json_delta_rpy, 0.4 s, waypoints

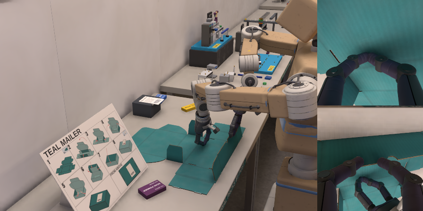R 308 -54 887, 17 30 -94, 0 95 30, 21, tips 0 -18 145, 0 19 146. L 434 -48 816, 6 -27 -96, 34 91 -23, 0, tips 0 3 142, 0 -7 145. Base. Camera -67 1374 1662, 41 -82 -40, -90 -44 -3

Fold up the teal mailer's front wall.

{"right": {"position": {"x": 25.7, "y": -0.4, "z": -19.5}, "rotation": {"roll": 2.2, "pitch": 1.3, "yaw": 0.9}, "grip": 0.19, "thumb": {"thumb_x": 0.0, "thumb_y": -3.2, "thumb_z": 2.0}, "index": {"index_x": 0.0, "index_y": -0.5, "index_z": 0.6}}, "left": {"position": {"x": -4.2, "y": 0.6, "z": -10.9}, "rotation": {"roll": 0.4, "pitch": 0.3, "yaw": -0.1}, "thumb": {"thumb_x": 0.0, "thumb_y": 0.5, "thumb_z": 2.0}, "index": {"index_x": 0.0, "index_y": 6.9, "index_z": -1.3}}, "base": {"forward": -0.1, "left": 0.0, "turn_left": 0.0}}
